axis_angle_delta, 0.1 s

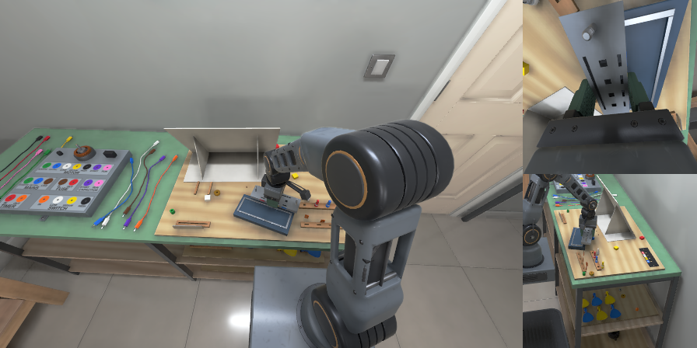R 400 134 76, 1 -1 -100, -94 34 -1, 51. Base. Head 2 50. Camera 17 169 661, 64 2 -77, 4 -100 0

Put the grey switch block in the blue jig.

position: -2.8 2.6 -0.4; rotation: 0.04 -0.99 0.16 3.0; gripper: 4.1
base: 0.0 0.0 0.0
